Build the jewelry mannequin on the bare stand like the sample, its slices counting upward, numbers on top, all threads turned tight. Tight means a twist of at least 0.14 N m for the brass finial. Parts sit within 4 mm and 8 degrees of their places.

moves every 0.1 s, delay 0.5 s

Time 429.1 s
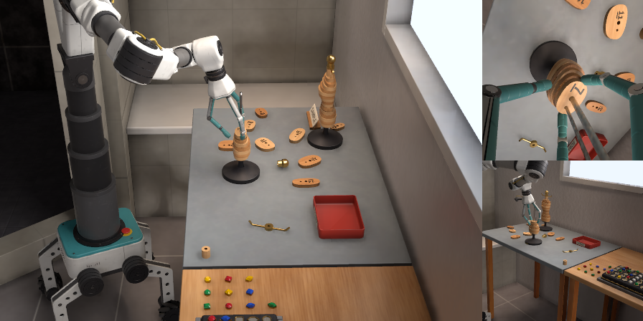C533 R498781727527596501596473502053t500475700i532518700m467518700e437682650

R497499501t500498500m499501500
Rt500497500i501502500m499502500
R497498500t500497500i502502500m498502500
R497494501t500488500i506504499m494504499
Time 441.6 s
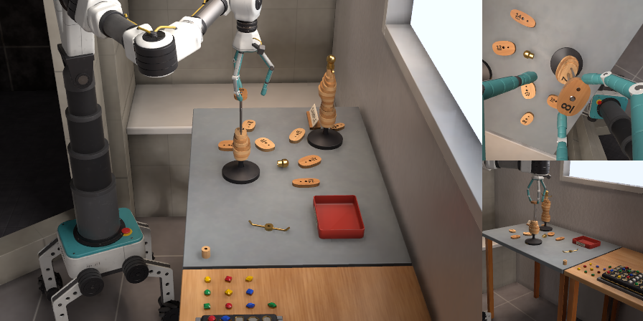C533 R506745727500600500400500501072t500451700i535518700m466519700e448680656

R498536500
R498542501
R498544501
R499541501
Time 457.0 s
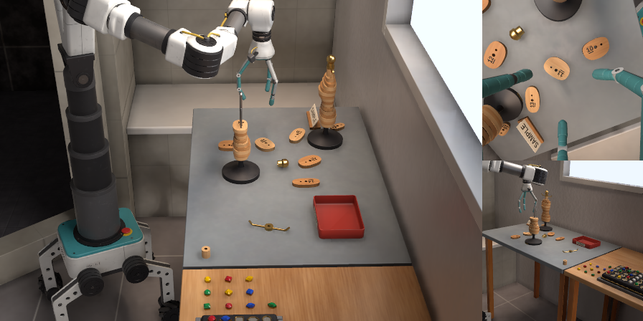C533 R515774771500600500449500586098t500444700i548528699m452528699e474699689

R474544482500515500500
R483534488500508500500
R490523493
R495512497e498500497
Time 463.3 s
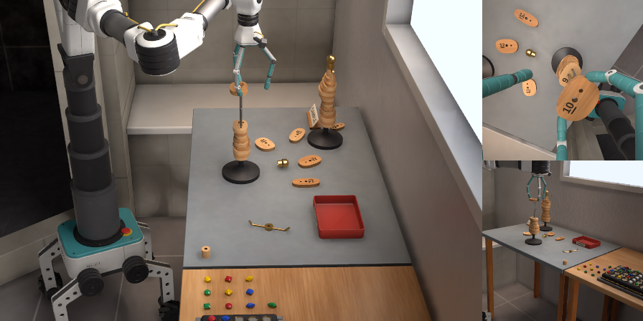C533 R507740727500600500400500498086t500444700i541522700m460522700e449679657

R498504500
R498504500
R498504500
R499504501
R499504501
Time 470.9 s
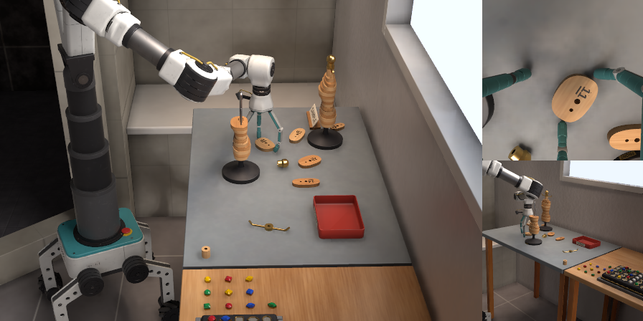C533 R519817767500600500585500553103t500442700i550529700m450528700e469718694

Ri487495499m513496499
Ri483494498m517495498
Ri479495497m520495497
Ri476496497m523496497
Ri475499497m525497497
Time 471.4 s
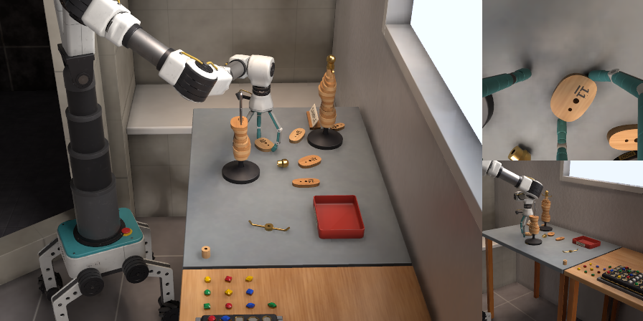C533 R519817767500600500585500553092t500442700i544524700m456524700e469718694

hold
hold
R498493501
R498486501
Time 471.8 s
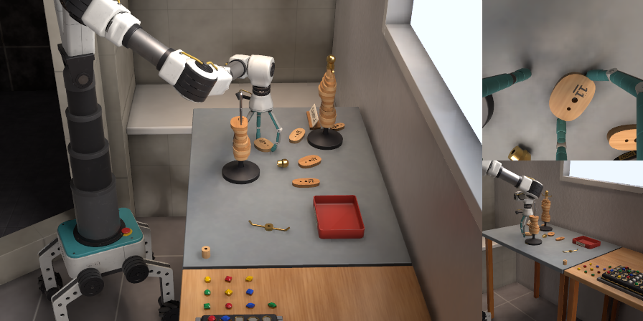C533 R519817767500600500585500553090t500442700i543521700m457522700e469718694

R499473500e503486493
R499461499
R498447498
R497437498
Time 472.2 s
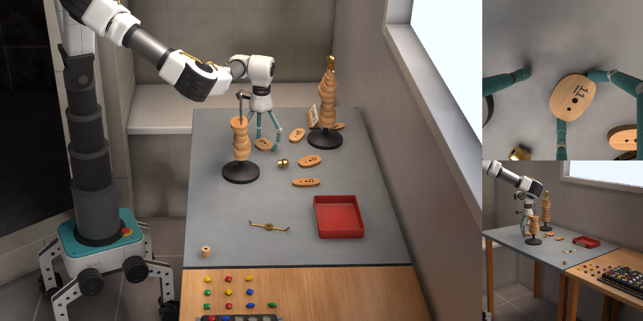C533 R518817767500600500585500553090t500442700i542523700m457522700e469718694

R496432495
R495430492
R493431487499501500500
R491432483499503500500e496470479
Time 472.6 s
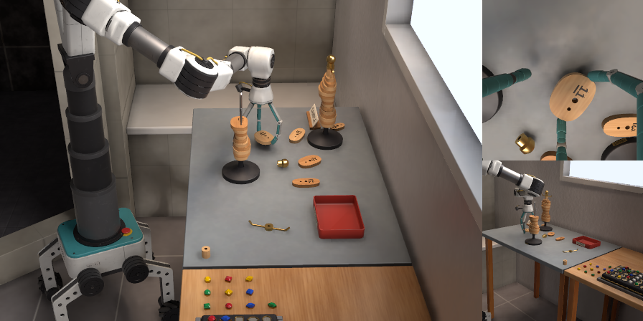C533 R519807767500600500585500553090t500442700i542523700m457522700e470714692

R488434479500508501500e493470477
R487435475500513501500e490470475
R485437472500518501500
R483439469500521500500
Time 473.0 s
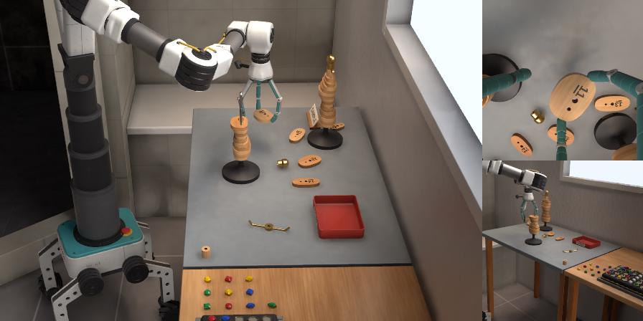C533 R518784765500600500585500553090t500442700i542523700m457522700e470706686

R480443466500523500500
R477449463499523501500
R475461460499520501500
R474474460499517501500
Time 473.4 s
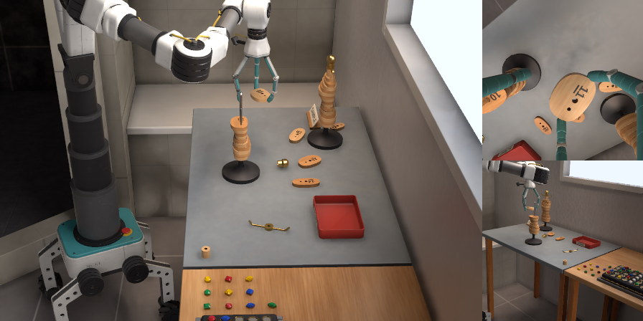C533 R513758755500600500591500541090t500442700i542523700m457522700e467693676

R474490461500513501500
R476501464500510501500
R481507472
R487507481
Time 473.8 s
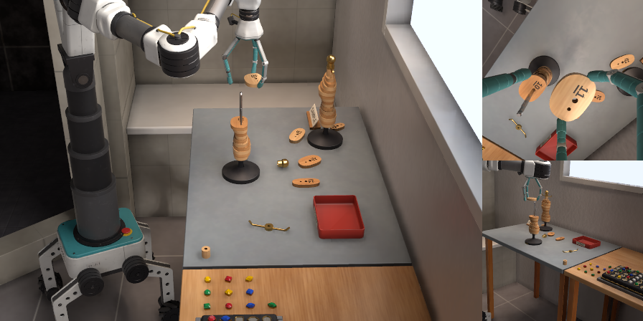C533 R506740742500600500599500515090t500442700i542523700m457522700e458684666

R493504491
hold
hold
hold
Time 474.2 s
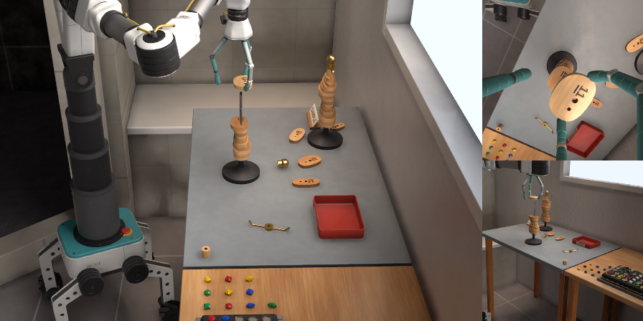C533 R499739731500600500600500502090t500442700i542523700m457522700e449680657

R498499501
R498500501500499500500
R498502500500498500500
R498504500
R498504500
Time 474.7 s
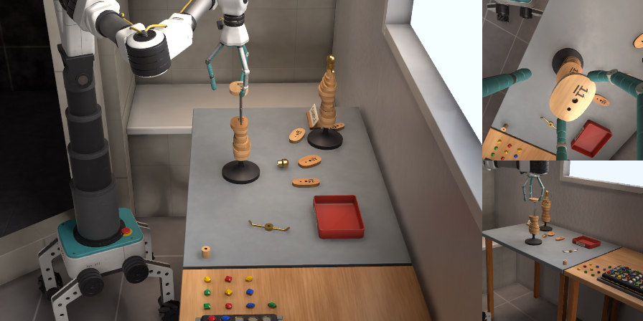C533 R497740727499600500600501501090t500442700i542523700m457522700e443678653

R498504501
R499504501
R499504501
R499504501
R498504501
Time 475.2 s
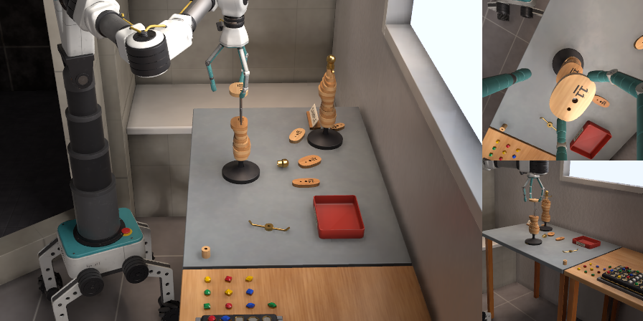C533 R497742727499600500600501503090t500442700i542523700m457522700e443678653

R498504501
hold
hold
hold
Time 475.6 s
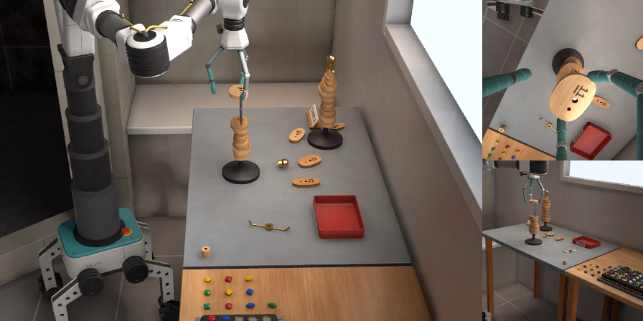C533 R497744727499600500600501503090t500442700i542523700m457522700e443679653

hold
R498504501
R498511501
R498519501
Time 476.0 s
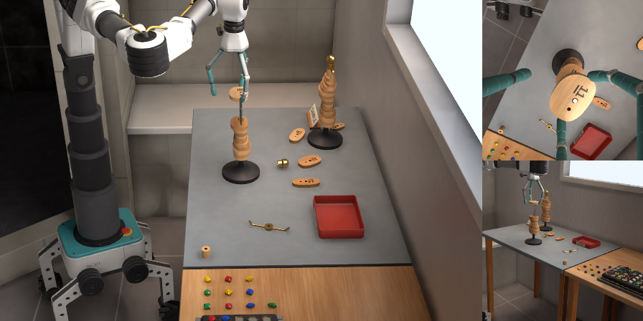C533 R497745727499600500600501503090t500442700i542523700m457522700e443679653

R499524501
R499527500
R499528501
R498531501
R498533501
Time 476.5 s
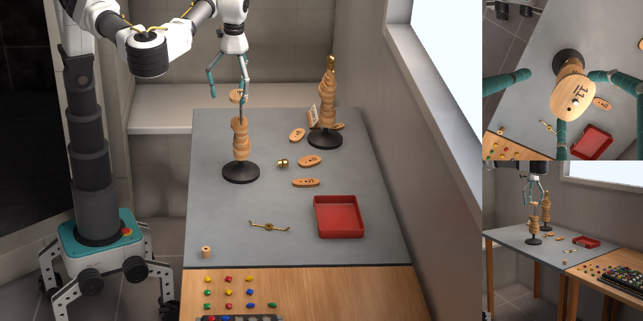C533 R497748727499600500600501503090t500442700i542523700m457522700e443679653

R498528500
R499520500
R499510500
hold
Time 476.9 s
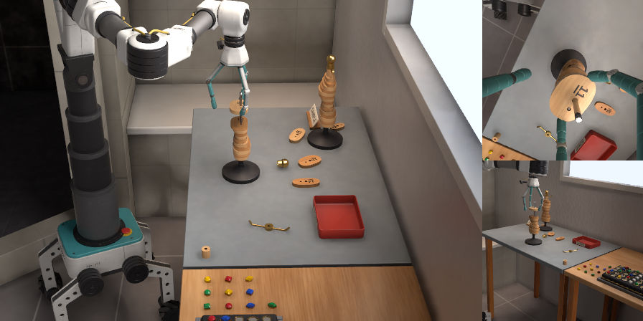C533 R497758727499600500600501503090t500442700i542523700m457522700e443680653

hold
hold
R498499501i497499500m503500500
R497499501i499500500m501500500
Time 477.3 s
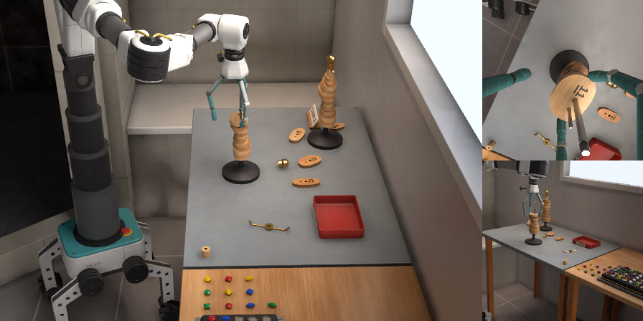C533 R497767727499600500600501503090t500442700i542523700m457522700e443682654

Rt500499500i500501500m500501500
R497499501t500498500i500501500m500501500
R497498501t500497500i501501500m499501500
R497498501t500497500i502501500m499501500
R496494500t500495500i506503500m495503500
R496487500500499500500t500497500i508505500m493505500
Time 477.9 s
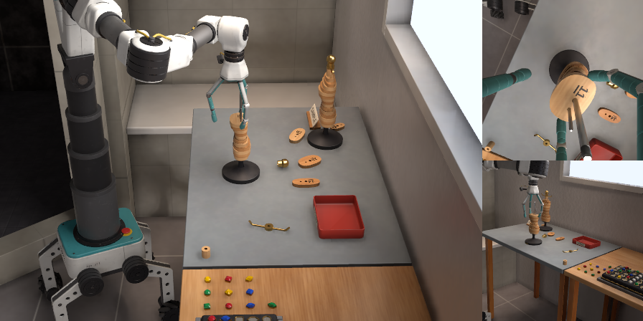C533 R497768727499600500600501503092t500442700i543523700m456523700e443683653

R501475500500495500500t500501500i506504500m494505500
R508465499500489500500t500503500
R521455499500482500500t500503500i500501500
R532450498500476499500t500502500m500501500
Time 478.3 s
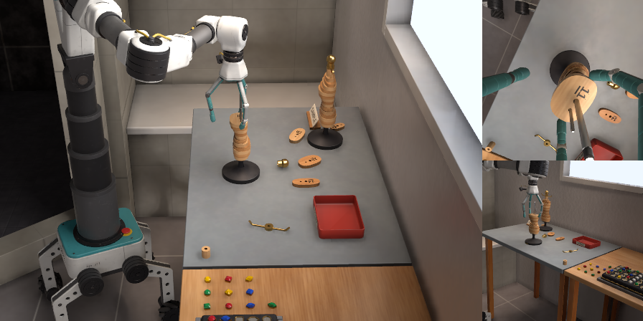C533 R496768727499600500600501503096t500439700i545525700m454524700e443682653

R542455498501472500500e520501513
R547465497500470500500e524502517
R551482498500469500500e527506521
R552498499500468499500
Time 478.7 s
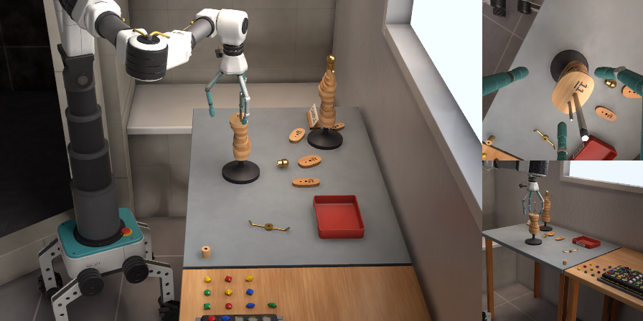C533 R497761726499600500600501509108t500438700i552529700m448529700e442681653

R552513500500467499500
R551523502500465499500
R549530505500464499500
R547533508500464498500
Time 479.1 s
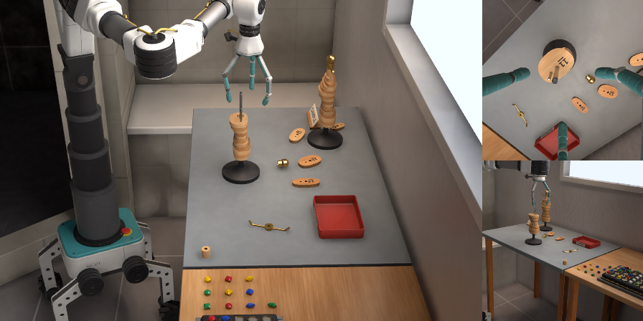C533 R510746725499600501592500539107t500440700i552530700m448530700e449681657

R546534511500464498500
R545534513499464498500
R543537516499464498500
R539541518500464498500
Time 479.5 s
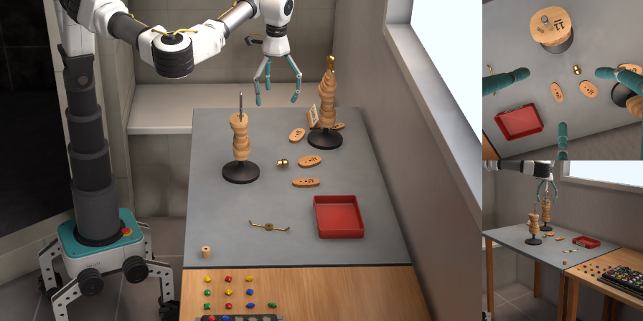C533 R529748725499600501570500572107t500440700i552530700m448530700e459686666

R533548517500463498500
R527555515500464498500e517519541
R519561511500465498500
R513563509500467498500
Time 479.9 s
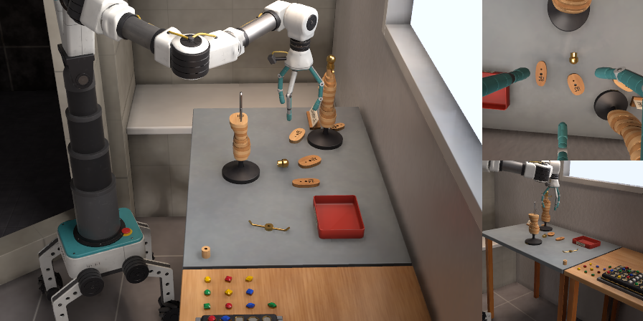C533 R546761728498600501532499595107t500440700i552530700m448530700e469692679

R507559505500472499500
R503552503499478499500
R501537502500485499500
R498525501500490499500
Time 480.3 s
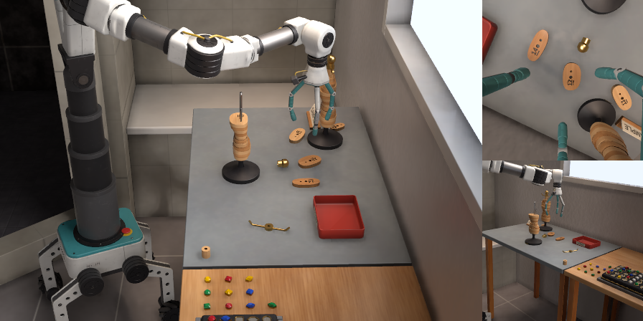C533 R560780734499600501484499599107t500440700i552530700m448530700e477700697

R498511501
R498504500
R498500501500500499500
hold
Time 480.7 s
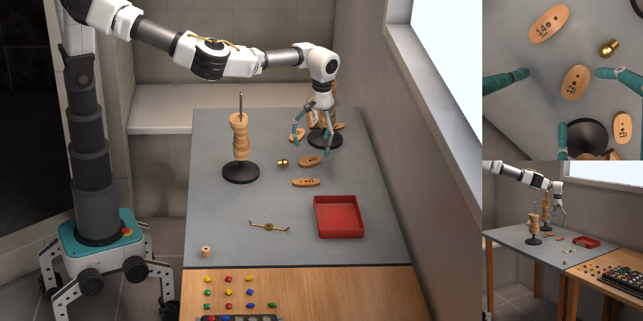C533 R563799736499600500455499589107t500440700i552530700m448530700e478706705

hold
R498502501
R497508501
R496517502500501500500
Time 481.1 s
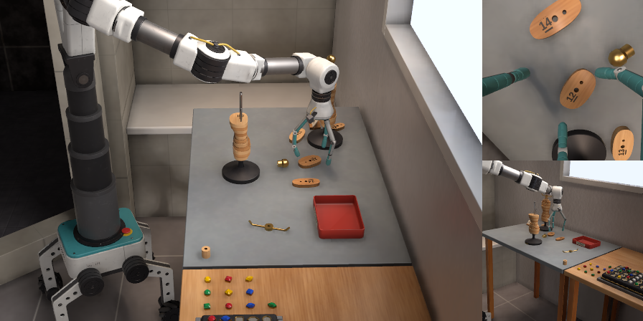C533 R564806736499600500447499585107t500440700i552530700m448530700e478709707

R496522501
R497522501
R497517500
R498509501
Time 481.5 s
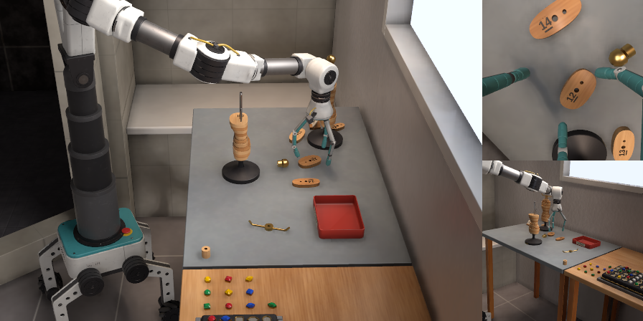C533 R564807736500600500447499585107t500440700i552530700m448530700e478710708

hold
hold
hold
hold
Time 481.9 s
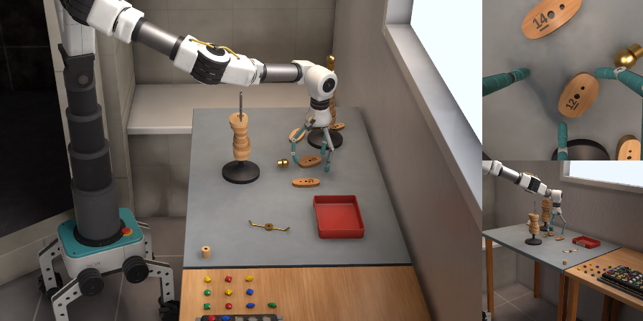C533 R563814736499600501448499586107t500440700i552530700m448530700e478713711

hold
R497497501
hold
R497497500
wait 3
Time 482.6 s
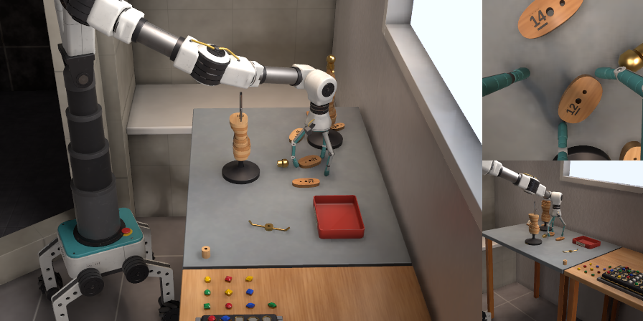C533 R563817736500600500448499586107t500440700i552530700m448530700e478714712

Ri489494500m511493500
hold
hold
Ri492496499m509497499
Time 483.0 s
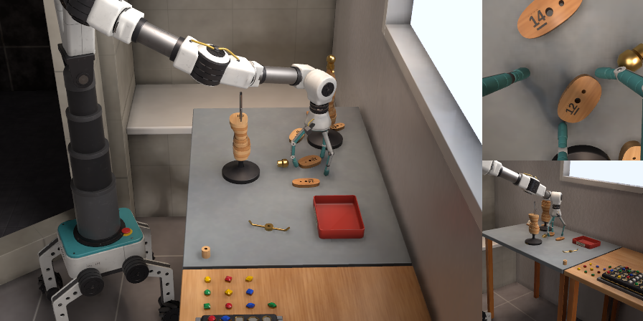C533 R563816736500600500448499585107t500440700i552530700m448530700e478714712

Ri487495498m513496498
Ri483495498m517496498
Ri479496498m520497498
Ri476497498m523498498
Ri475499497m525499497
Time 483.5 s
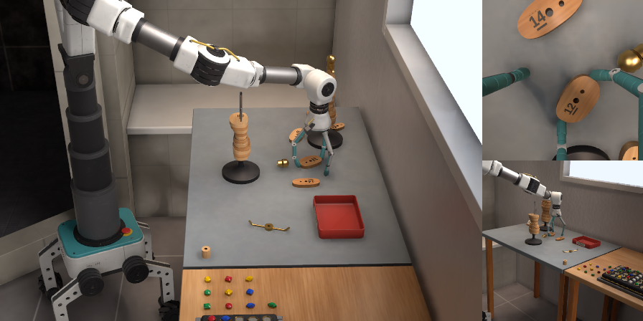C533 R563816736500600500448499585097t500440700i546525700m454525700e478714712

hold
hold
R497492501
R497485501
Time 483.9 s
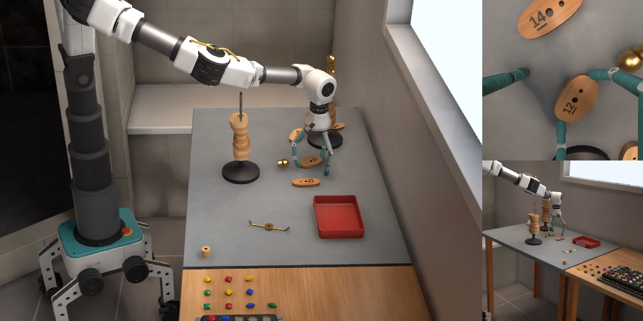C533 R563816736500600500448499586094t500440700i545523699m455523699e478714712

R495471500e501486484
R492459499500498500500
R488446498500493500500
R482438498500487500500
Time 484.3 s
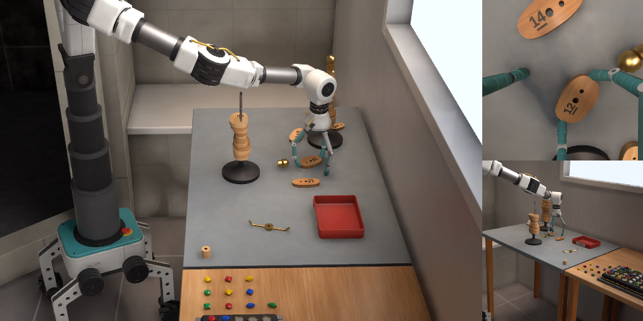C533 R563816736500600500448499586095t500440700i544524699m456525699e478714712

R479432497500482500500
R475432497500479501500
R472432496500477501500
R470434496500475501500e489472469
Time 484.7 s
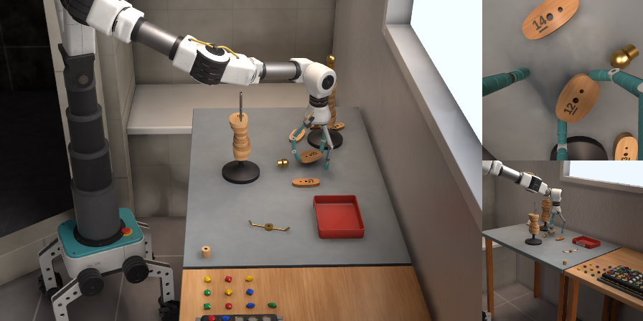C533 R562808736500600500448500585095t500440700i544524699m456525699e477710706

R468435495500474501500e487473470
R466436494500473501500e486475472
R463438493500473501500e484476472
R460440492500473501500
